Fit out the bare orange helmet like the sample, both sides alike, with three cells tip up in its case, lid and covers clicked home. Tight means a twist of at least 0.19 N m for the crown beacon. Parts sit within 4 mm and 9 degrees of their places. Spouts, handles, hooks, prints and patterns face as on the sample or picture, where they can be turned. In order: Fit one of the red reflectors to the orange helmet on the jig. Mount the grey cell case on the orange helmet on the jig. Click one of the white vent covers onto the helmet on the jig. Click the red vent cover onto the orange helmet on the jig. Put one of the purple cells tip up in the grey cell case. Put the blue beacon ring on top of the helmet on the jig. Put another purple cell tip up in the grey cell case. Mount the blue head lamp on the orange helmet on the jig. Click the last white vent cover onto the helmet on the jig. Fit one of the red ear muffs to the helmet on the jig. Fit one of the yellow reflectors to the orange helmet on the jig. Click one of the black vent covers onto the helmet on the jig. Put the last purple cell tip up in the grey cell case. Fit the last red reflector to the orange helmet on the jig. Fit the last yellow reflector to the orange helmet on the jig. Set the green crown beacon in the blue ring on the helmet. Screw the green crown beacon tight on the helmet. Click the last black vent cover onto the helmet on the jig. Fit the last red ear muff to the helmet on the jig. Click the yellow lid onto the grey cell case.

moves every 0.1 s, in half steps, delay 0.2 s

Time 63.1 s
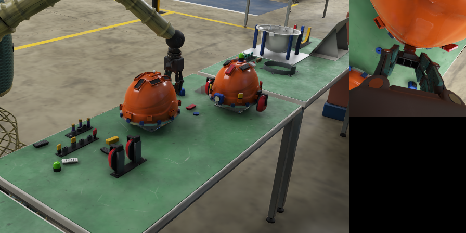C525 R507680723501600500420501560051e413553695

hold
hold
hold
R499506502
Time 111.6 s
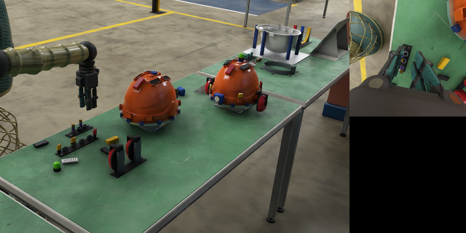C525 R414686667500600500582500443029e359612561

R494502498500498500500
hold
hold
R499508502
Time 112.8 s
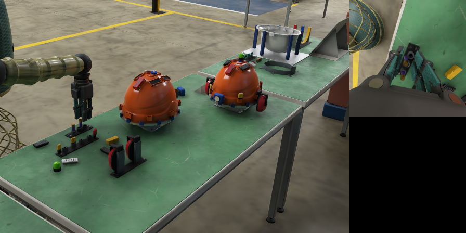C525 R411697666500600500586500448029e359612561

hold
R501500502500500500471
hold
hold
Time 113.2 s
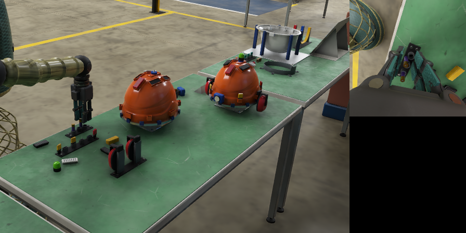C525 R411698666500600500586500448029e360612561

hold
hold
hold
hold
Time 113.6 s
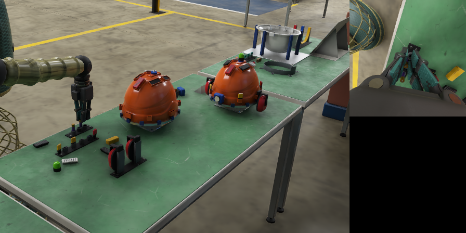C525 R411698666500600500586500448011e360612561

hold
R498492501
R498486501
R500478500
R499470502
R500460506499498502500
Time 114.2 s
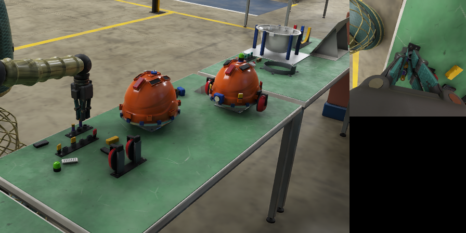C525 R411695666500600500586500448011e358613561

R504454514500496500500
R511454532498490499500e537434523
R518456553500484500500e563400548
R525462570499478502500e580382567
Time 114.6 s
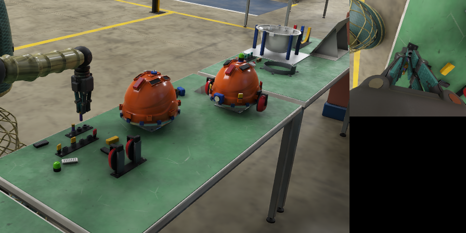C525 R412686669500600500587500451011e362607563

R528468577500474500500
R534468583502472501500
R547466591502466501500
R559462598502462501500e579424606
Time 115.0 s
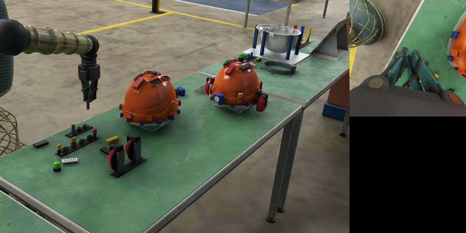C525 R418679685500600499595500468011e379582579

R567462599502458501500e571444600
R573462592502456499500e562458593
R584460585502456499500e556468587
R591462574500456500500e550480579
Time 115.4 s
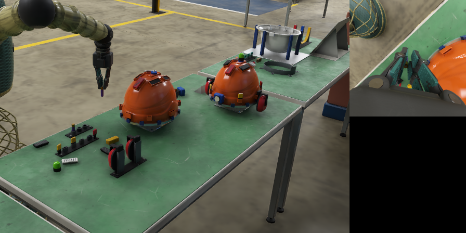C525 R432670706499600499600501499011e395568601

R599460566500454500500e545490574
R602462557502456499500e539496566
R610460544502456499500e537502561
R615462534501456498500e536508556
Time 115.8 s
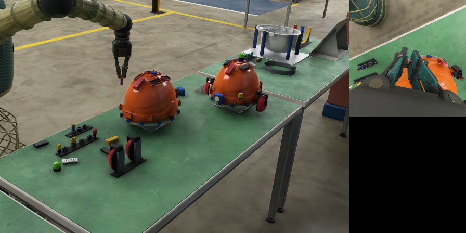C525 R452662721499600499595502531011e405565618

R616466523501458498500e533514551
R618474516501458498500e533518551
R619490506501460498500e534526549
R613510498501464498500e534534547
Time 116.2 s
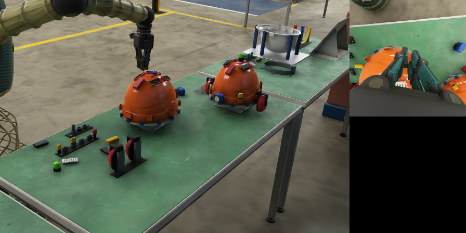C525 R477655727498600499580502560011e413568631

R604530493501468498500e533542543
R584544489499474498500e529544536
R562548489499482498500
R538542490499490496500
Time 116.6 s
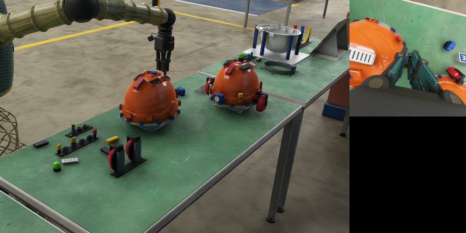C525 R498660727498600499563502577011e420577641

R519528493
R506514495501498498500
hold
hold
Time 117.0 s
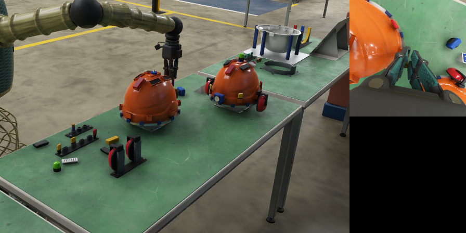C525 R504667726500600499560501580011e422580643

hold
R499502502498500501500
R501504502494500505500
R503506503493500504500
R503508503
